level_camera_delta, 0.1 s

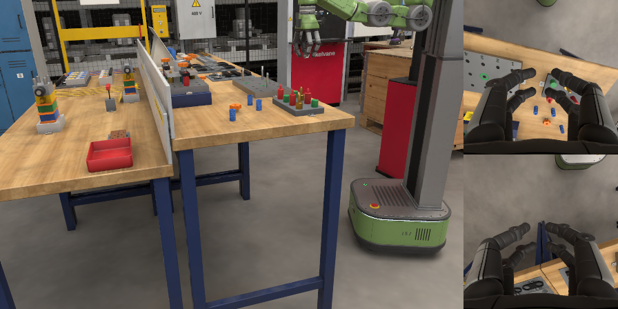R 419 156 2230, 0 100 -1, -15 -1 -99, 23, tips 18 -24 145, 18 15 144, -18 15 144, -18 -15 144. L 290 171 1492, 0 100 0, 46 0 -89, 23, tips 18 24 145, 18 -15 144, -18 -15 144, -18 15 144. Base. Camera 1225, -1 37 93, 100 4 0

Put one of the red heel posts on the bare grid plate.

R503499507501500500505t500498502i500511503m500511503r500489503 L505493472500538500505t500502502i500489503m500489503r500511503
